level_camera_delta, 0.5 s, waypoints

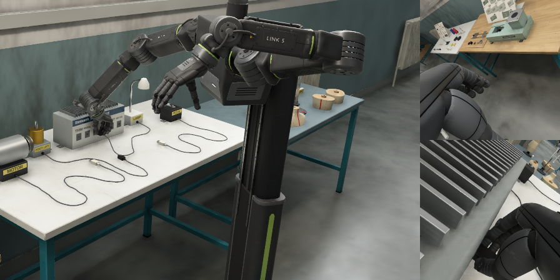R -382 878 2187, -13 98 14, 53 -5 84, 13, tips 13 25 104, 18 51 106, 4 50 105, -10 45 102, -24 46 92. L -38 410 1213, 0 100 0, 94 0 35, 81, tips 13 10 103, 18 -89 104, 3 -90 105, -11 -90 102, -24 -88 86. Base. Camera 936, 3 37 93, 100 -9 0

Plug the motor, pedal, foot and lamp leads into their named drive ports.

R496499502500500501488t500517494i499490497m500494498r500498499 L500500499 B500500500
